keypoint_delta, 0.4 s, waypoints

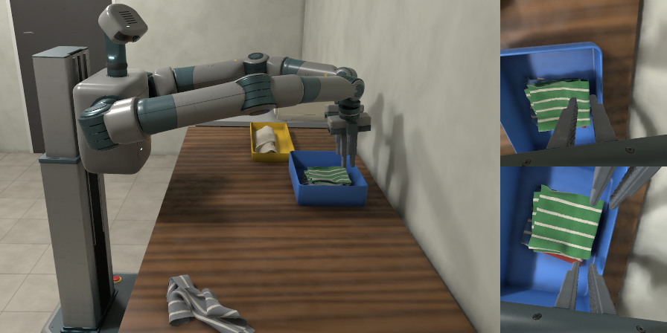R 337 564 1453, 10 99 10, 99 -11 9, 16. L 343 569 1579, 2 97 -23, 100 -1 8, 22. Base. Camera 676, 1 37 93, 100 -2 0

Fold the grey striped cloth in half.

R444443463478498499479506488 L433438516494503513494504529 B500500500
